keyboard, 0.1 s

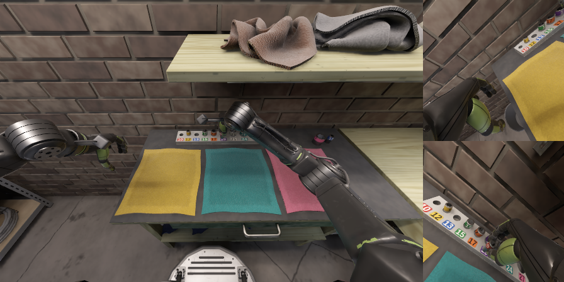R 50 407 457, -1 99 15, -7 -15 99, 7, tips 15 36 124, 24 61 126, 6 56 125, -10 43 56, -22 42 51. L -328 392 304, -1 100 0, 0 0 -100, 60, tips 15 -9 124, 24 -84 125, 6 -84 125, -10 -40 66, -22 -39 60. Base. Head 0 45. Camera 1279, 0 71 71, 100 0 0

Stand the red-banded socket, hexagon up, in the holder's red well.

R> a13 x7
